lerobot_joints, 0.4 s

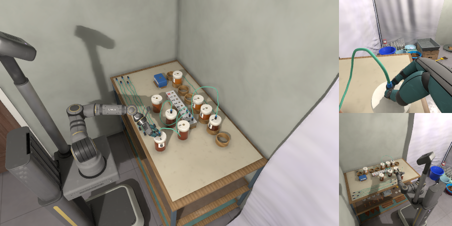R joints -97 88 -85 118 43 48 128, 469 35 154, 72 -23 -66, -34 -94 -5, 2, tips 13 27 104, 14 47 106, 6 38 53. Torso joints 566. Base. Camera 178 -707 1187, 30 61 -73, 90 -43 0
{"j1.pos": -96.5, "j2.pos": 88.5, "j3.pos": -85.0, "j4.pos": 118.4, "j5.pos": 42.7, "j6.pos": 48.4, "j7.pos": 127.8, "grip.pos": 3, "thumb_x.pos": 12.6, "thumb_y.pos": 27.2, "thumb_z.pos": 104.0, "index_x.pos": 13.7, "index_y.pos": 46.6, "index_z.pos": 105.7, "middle_x.pos": 5.8, "middle_y.pos": 37.6, "middle_z.pos": 52.5, "t1.pos": 565.5, "forward.pos": 0.0, "left.pos": 0.0, "turn_left.pos": 0.0}

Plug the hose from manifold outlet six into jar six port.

{"j1.pos": -95.9, "j2.pos": 89.1, "j3.pos": -83.8, "j4.pos": 117.4, "j5.pos": 43.0, "j6.pos": 48.4, "j7.pos": 128.4, "grip.pos": 0, "thumb_x.pos": 16.7, "thumb_y.pos": 58.4, "thumb_z.pos": 88.6, "index_x.pos": 19.9, "index_y.pos": 15.6, "index_z.pos": 87.3, "middle_x.pos": 5.8, "middle_y.pos": 37.6, "middle_z.pos": 52.4, "t1.pos": 565.1, "forward.pos": -0.2, "left.pos": 0.0, "turn_left.pos": 0.0}
